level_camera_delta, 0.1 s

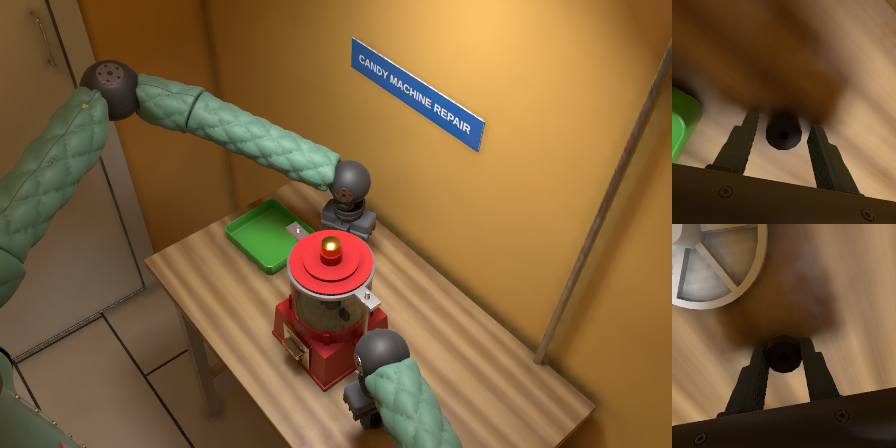R 78 1095 550, 0 100 0, -90 0 -44, 31. L 33 1098 962, 0 100 0, 90 0 -43, 48. Base. Camera 1121, 0 73 69, 100 -1 0

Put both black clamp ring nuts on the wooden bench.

R500503500500500500517 L500499500500500500503 B500500500
